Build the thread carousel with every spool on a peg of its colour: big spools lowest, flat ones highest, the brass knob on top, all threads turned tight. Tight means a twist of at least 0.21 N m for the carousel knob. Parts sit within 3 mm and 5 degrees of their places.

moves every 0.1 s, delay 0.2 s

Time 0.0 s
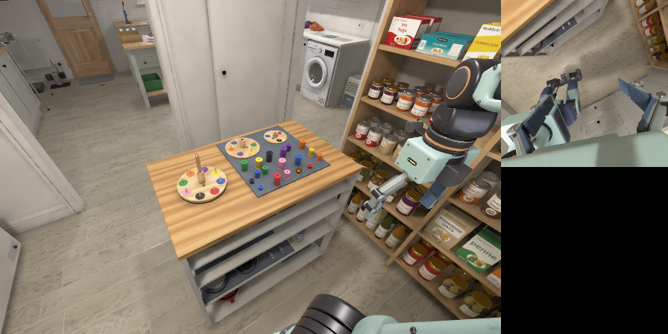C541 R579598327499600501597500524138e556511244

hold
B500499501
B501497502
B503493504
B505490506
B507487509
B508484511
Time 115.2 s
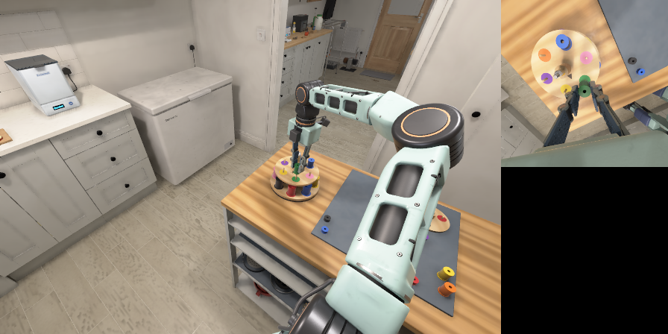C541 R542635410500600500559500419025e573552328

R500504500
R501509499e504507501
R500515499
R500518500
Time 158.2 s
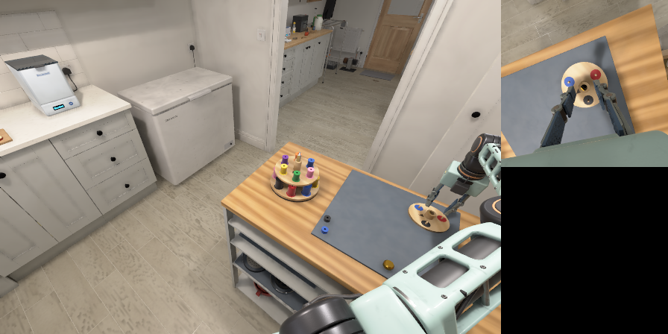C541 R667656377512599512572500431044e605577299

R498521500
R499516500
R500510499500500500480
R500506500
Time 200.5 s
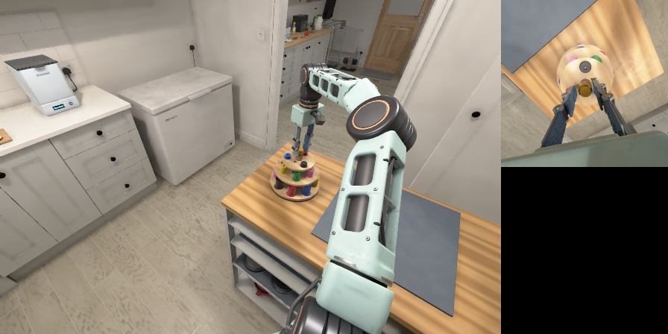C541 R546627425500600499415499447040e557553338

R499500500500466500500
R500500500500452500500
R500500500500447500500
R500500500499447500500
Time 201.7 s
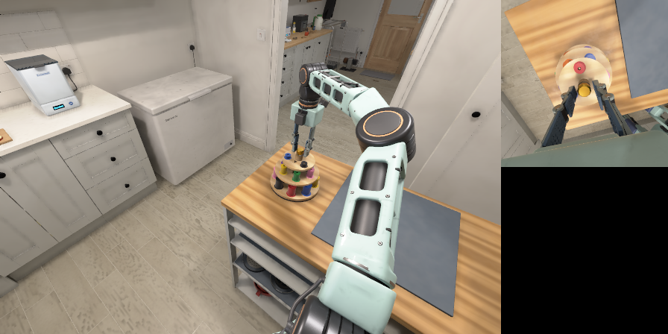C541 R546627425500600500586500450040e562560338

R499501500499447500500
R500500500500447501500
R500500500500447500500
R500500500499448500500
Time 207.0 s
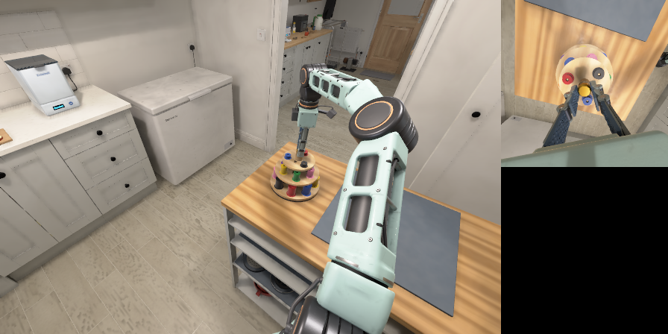C541 R546627425500600500468500405028e558554338

R501500500500540499500
R501499500500520499500
hold
hold
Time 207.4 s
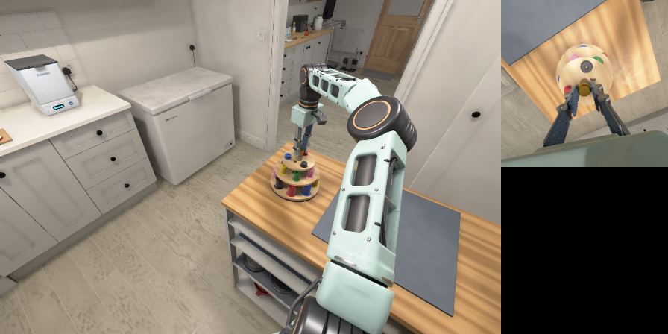C541 R546627425500600499416500445028e557553338

R501499500501500500512
hold
hold
hold
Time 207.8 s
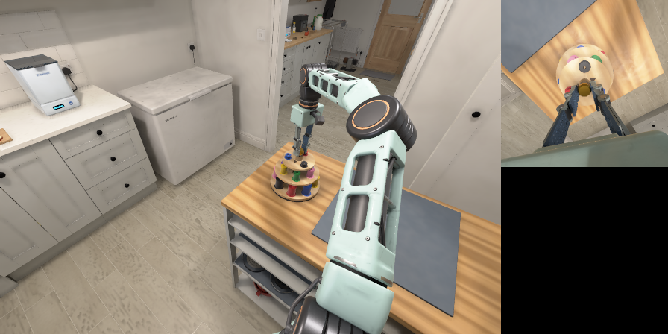C541 R546627425500600500415500447032e558553337

R499501500500496500500
R499500500499477500500
R500500500499458500500
R500501500500448500500
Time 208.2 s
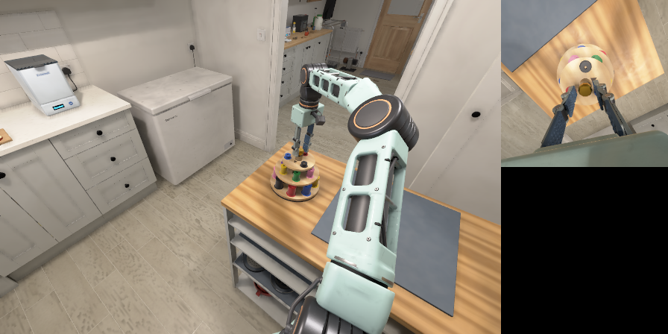C541 R546627425500600500419500441040e558553338

R500501499500448500500
R500500500499448500500
R499500500499446500500
R500500500499448500500
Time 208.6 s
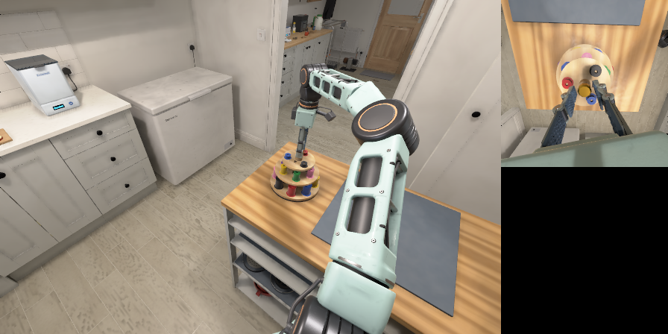C541 R546627425500600500483500401040e560556338

R501500500499448500500
R500500501500447500500
R500500500500448500500
R500500499499447500500
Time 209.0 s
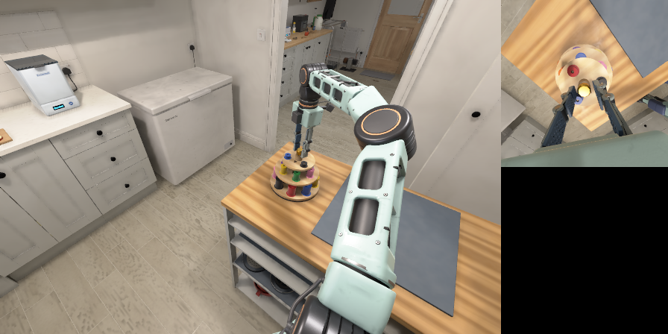C541 R546627425500600500559500419040e562558338

R499500500499446500500
R499500501499447500500
R500500500499447500500
R500500500499447500500
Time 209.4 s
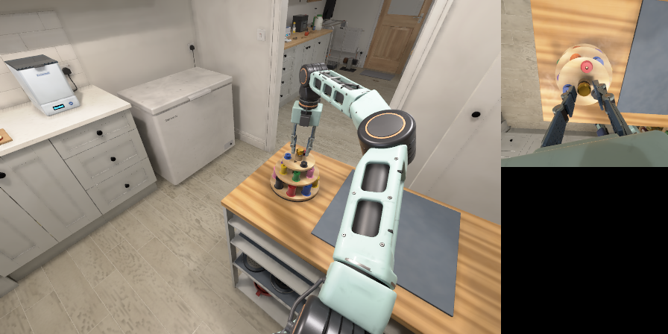C541 R546627425500600500599500488040e563561338

R500500500500447500500
R500501500500447500500
R500500500499447500500
R500500500499447500500
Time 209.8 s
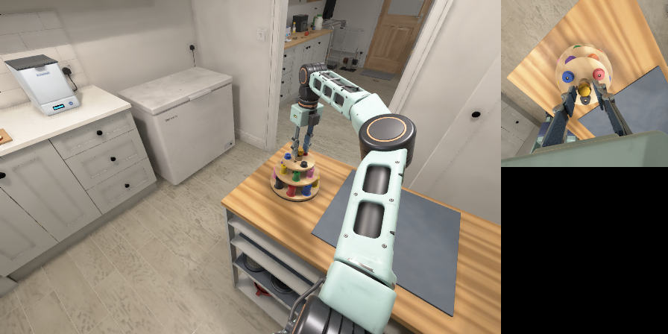C541 R546627425500600500578500563040e565563339

R500500500499447500500
R501500500500447500500
R500500500500448500500
R500500500499448500500
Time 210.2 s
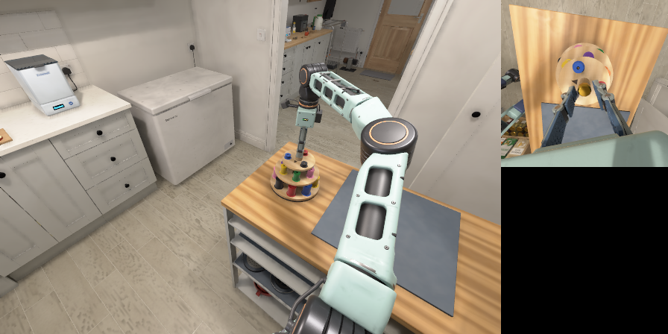C541 R546627425500600500508500600040e565565339

R499500500499446500500e498499501
R499501501500447500500
R500500500500447500500
R500500500499448500500
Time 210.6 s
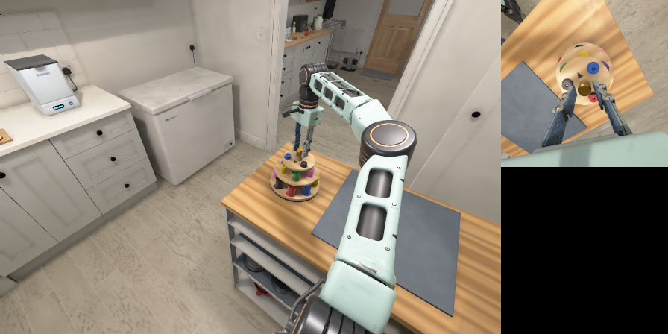C541 R546627424500600500433500574040e566566339

R500500500499451500500
R500500500500469500500
R500500500500489500500
R500500500
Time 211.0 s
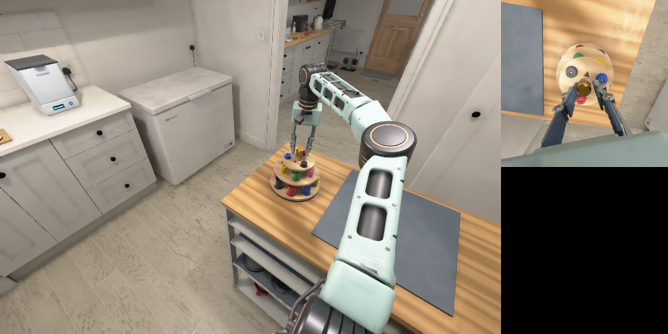C541 R546627425500600500401500510040e566567339

R500500500500500500483
hold
hold
hold
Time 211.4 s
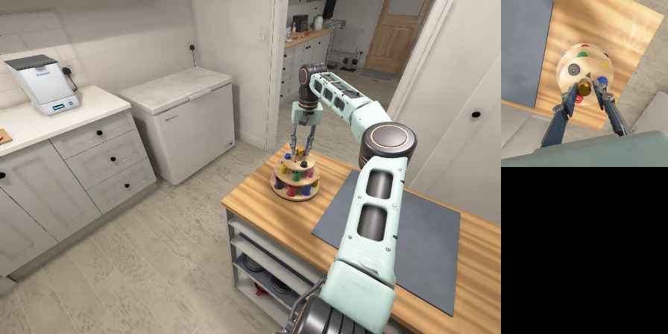C541 R546627424500600500400500506037e566567339

hold
hold
R500500500500504500494
R500500500500523500500
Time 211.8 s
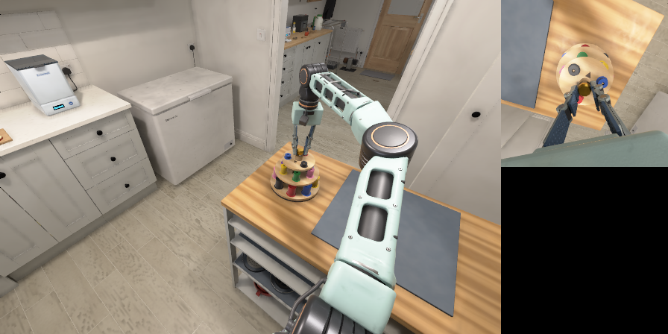C541 R546627424500600500400500506029e566567339

R500500500501543500500
R500500500501551500500
R500500500500552500500
R500500500500553500500
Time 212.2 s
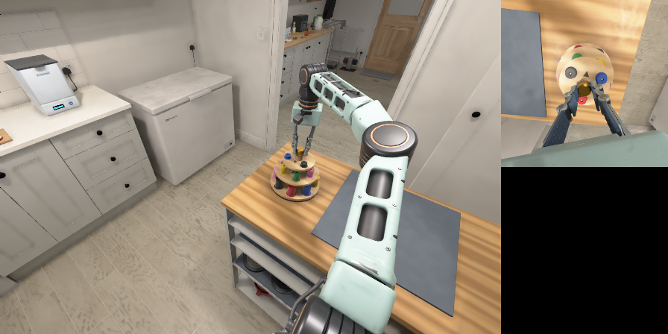C541 R546627424500600500412500548029e566566339

R500500500501553500500
R500500500501553500500
R500500500501553500500
R500500500501553500500
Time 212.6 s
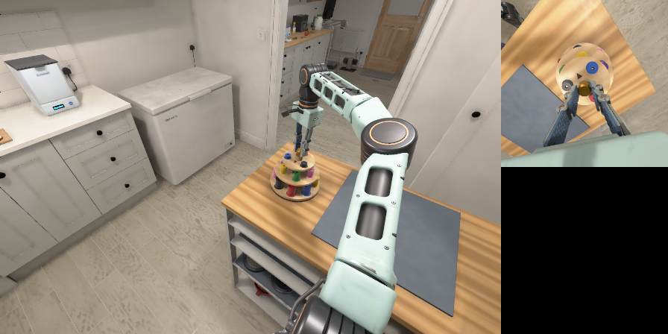C541 R546627424500600500474500597029e565564339

R500500500501554500500
R500500500501553500500
R500500500501554499500
R500500500501553499500
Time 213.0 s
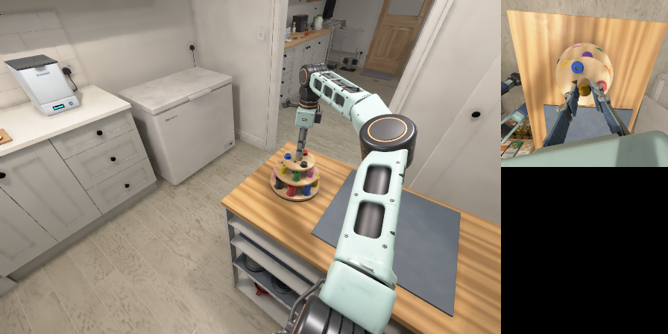C541 R546627424500600500552500585029e564562338

R500500500501552500500
R500500500501552500500
R500500500501553499500
R500500500500553499500
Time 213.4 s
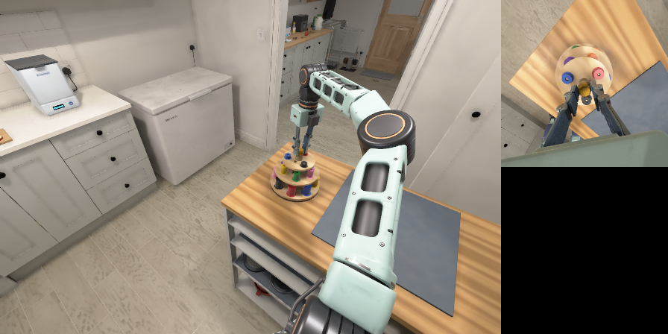C541 R546627424500600500598500522029e563559338

R501500500500553500500
R501500500501554500500
R501500500501554499500e494490498
R501500500501553499500
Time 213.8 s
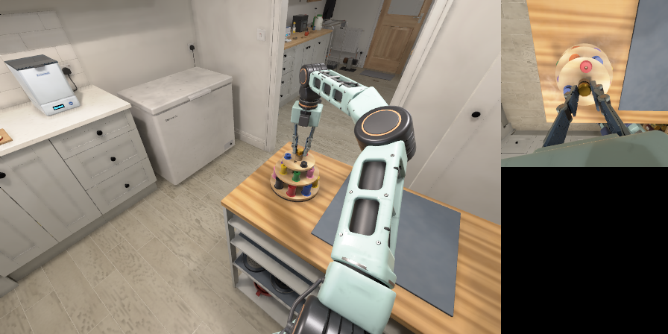C541 R546627425500600500583500445029e561557338

R501500500500553500500
R501500500501553500500
R501500500501553499500e499497499
R501500500501553499500
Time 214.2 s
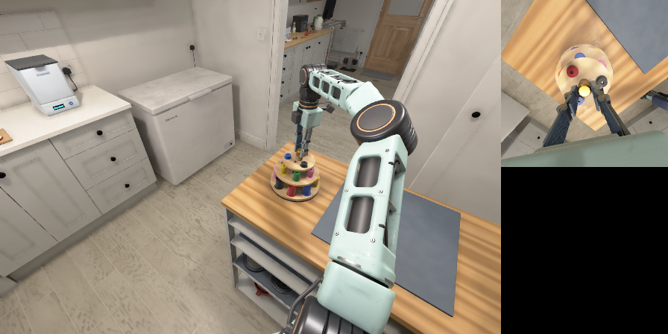C541 R546628425499600500517500402029e559554338

R501500500501553500500
R501500500501553500500
R501500500501550499500
R501500500501531499500
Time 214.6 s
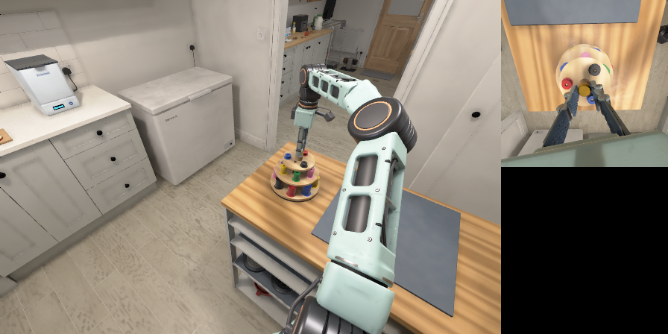C541 R546628425499600500441499419029e557553338

hold
hold
R501500500500500499500
hold
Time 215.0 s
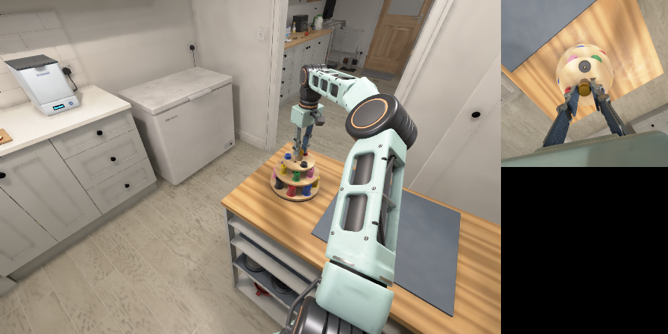C541 R546628425499600500416500446029e557552337

hold
R501500500500500500511
hold
hold
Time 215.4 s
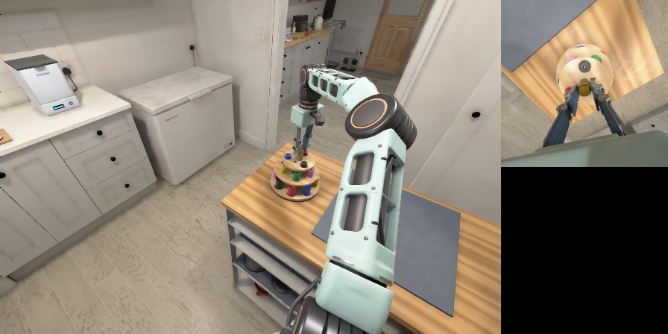C541 R546628425500600500415500447029e557552338

hold
R499500500500496500500
R499500500500478500500
R500500500500458500500
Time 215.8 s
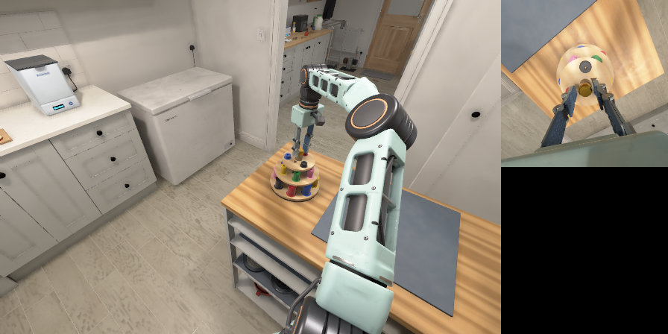C541 R546628425500600500416500446040e557552338

R500500500500448500500
R500500500499447500500
R500500500499446500500
R500500500499446500500
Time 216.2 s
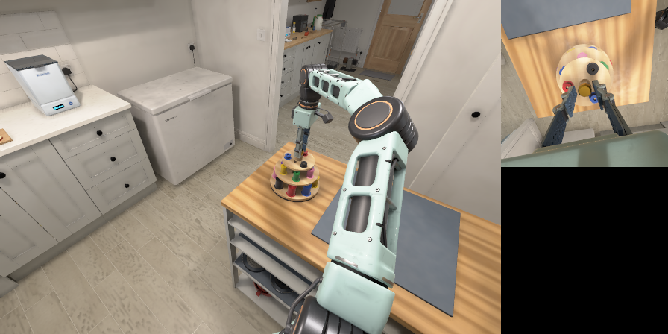C541 R546628425500600500463500407040e559555338

R500500500500447500500
R499500500500448500500
R500500500499447500500
R500500500499447500500
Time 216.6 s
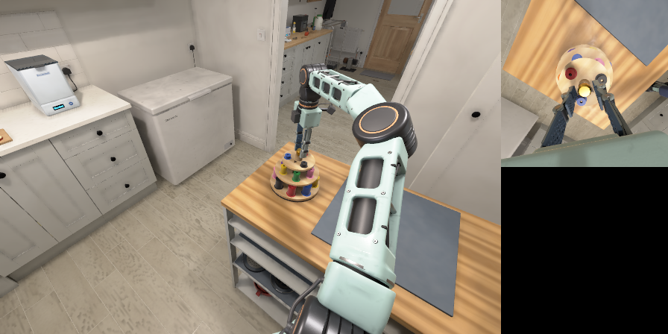C541 R546628425500600500542500409040e561557338

R500501500499447500500
R500500500499446500500
R500500500499447500500
R500500500499447500500
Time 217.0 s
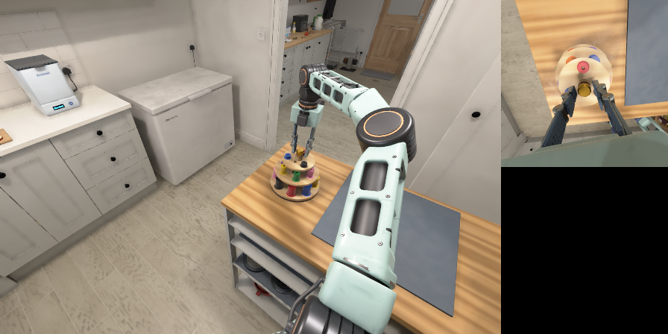C541 R546628425500600500594500467040e563560338

R500500500500446500500
R500500500500447500500
R500500500499447500500
R500501500499447500500
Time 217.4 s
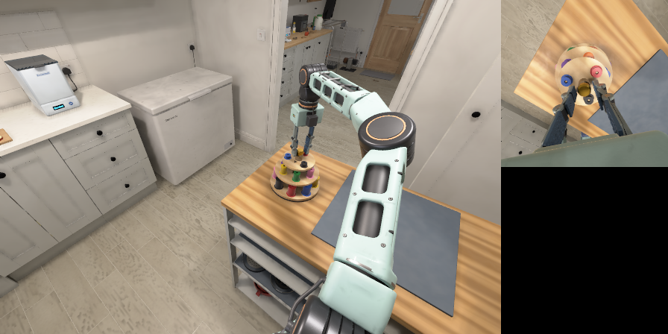C541 R546627425500600500589500546040e564562338

R499500500499447500500
R500500500499447500500
R499500500500447500500
R500500500500447500500
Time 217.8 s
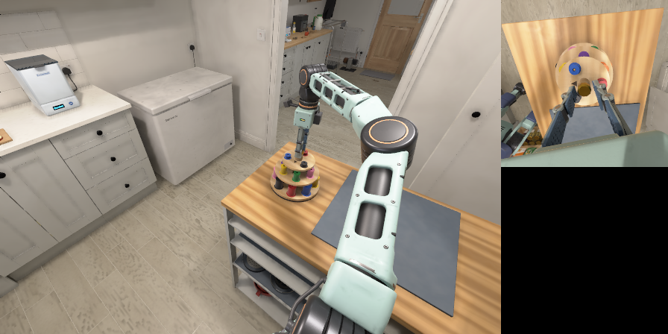C541 R546627424500600500528500596040e565564339

R501500500499448500500
R500500501499447500500
R499500501499447500500
R500500500500447500500e499496499
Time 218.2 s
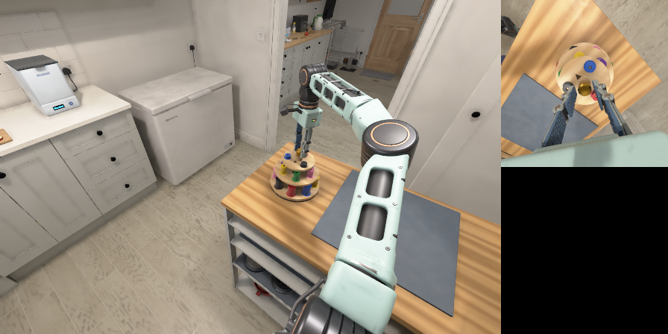C541 R546628425500600500450500587040e565566339

R500500500500447500500
R500499499500450500500
R500500500500469500500
R500501500500490500500
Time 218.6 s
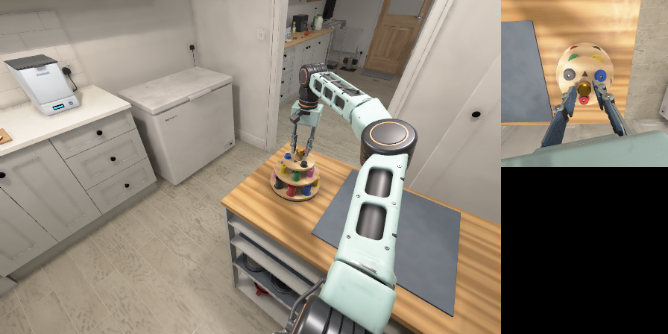C541 R546627425500600500403500524040e566566339

hold
R500500500500500500484
hold
hold
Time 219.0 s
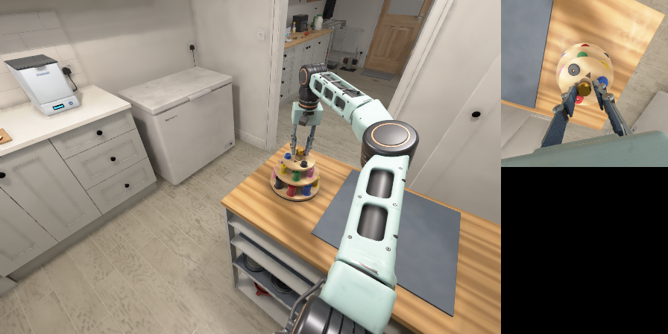C541 R546627425500600500400500507040e566566339

hold
hold
hold
R500500500500504500494
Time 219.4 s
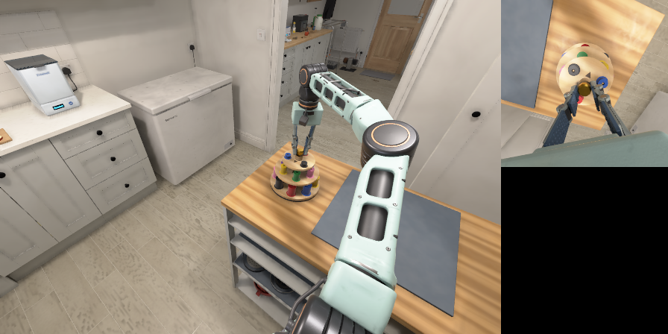C541 R546627425500600500400500507029e566566339

R500500500500522500500
R500500500500542500500
R500500500500551500500
R500500500501554500500
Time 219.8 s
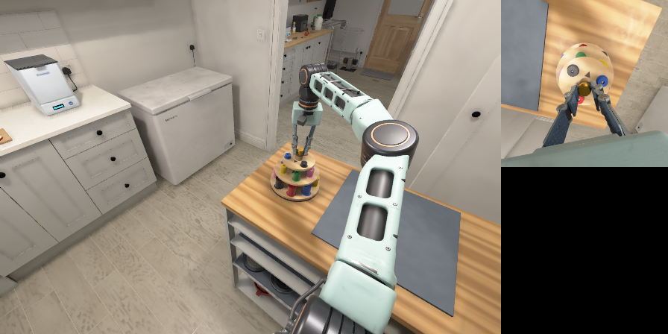C541 R546627425500600500404500529029e565565339

R500500500501554500500
R500500500501554500500
R500500500501553500500
R500500500501552500500
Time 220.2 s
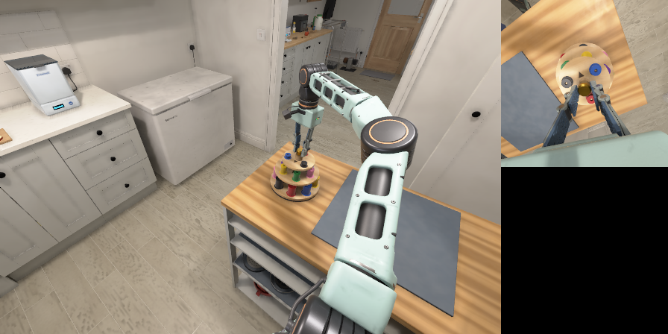C541 R546627425500600500456500590029e564563339

R500500500501553500500
R500500500501553500500
R500500500501554500500
R500500500501553499500
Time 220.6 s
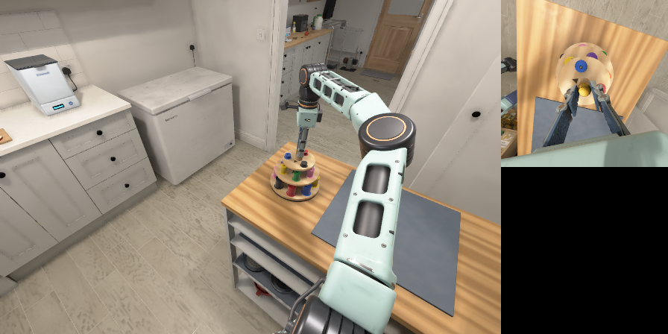C541 R546627424500600500533500594028e563561339

R500500500501553499500
R500500500501553499500
R500500500501554500500
R500500500501553499500
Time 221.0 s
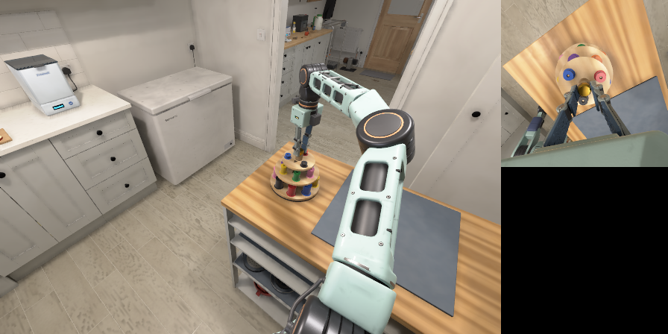C541 R546627424500600500591500541028e562559338

R501500500501553499500
R501500500501554500500
R501500500500553500500e493491499
R501500500500554500500
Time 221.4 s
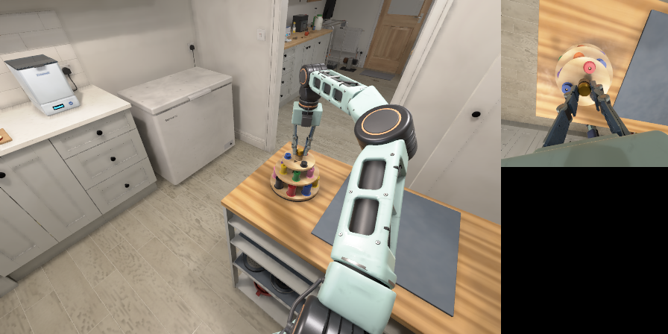C541 R546627425500600500593500463028e561557338

R501500500501553499500
R501500500501552499500e500499499
R501500500501554499500
R501500500501554500500
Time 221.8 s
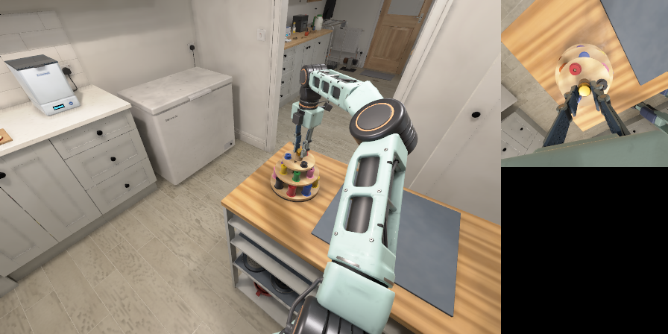C541 R546628425500600500537500407028e559554338

R501500500501553500500e502500499
R501500500501554500500
R501500500501552500500
R501500499501550499500
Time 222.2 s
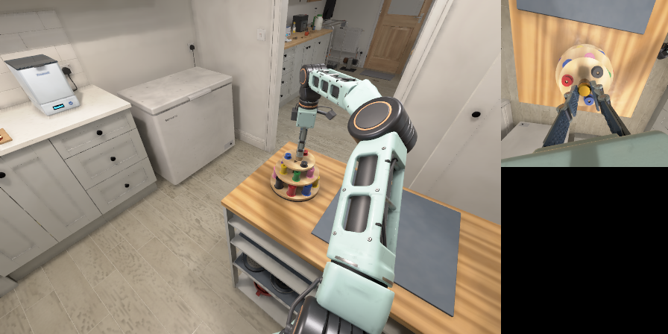C541 R546628425500600500458500409028e558554338

R501500499500531499500
R501500499500511499500
hold
hold
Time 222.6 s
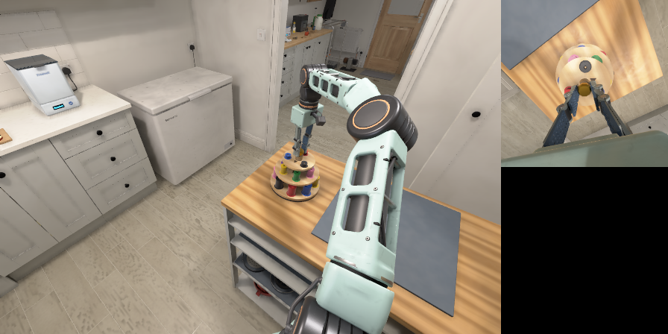C541 R546628425499600500415499447028e557553337

R501500499500499499511
hold
hold
hold
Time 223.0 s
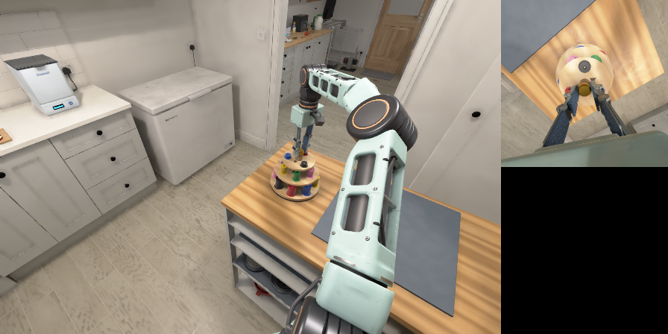C541 R546628424500600500415500447037e557552337

R499500500500496500500
R499500500500478500500
R500500500499458500500
R500500500499450500500
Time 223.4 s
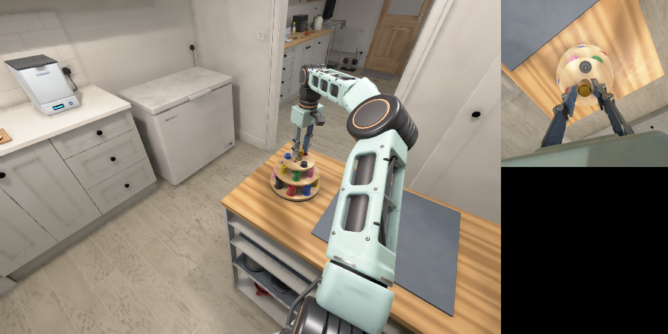C541 R546628424500600500424500435040e558553337

R500500501499447501500
R500500500499448501500
R500500500500448500500
R500500500500447500500
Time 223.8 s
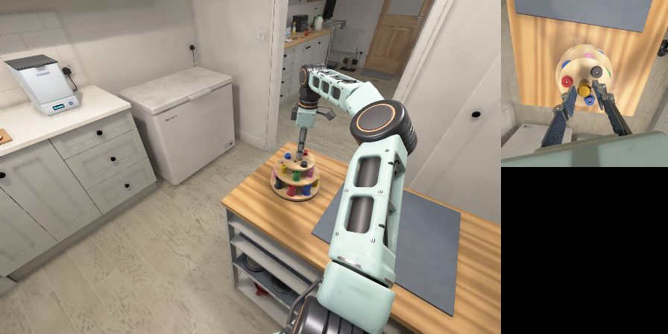C541 R546628424500600500491500400040e560556338

R500500500499447500500
R500501500499447500500
R500500500499448500500
R500500500499448500500
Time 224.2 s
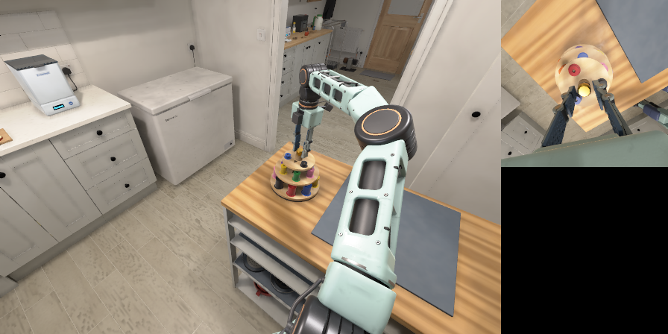C541 R546628424500600500566500425040e562558338

R499500501500447500500
R500500501500448500500
R500500500499448500500
R500500500499447500500
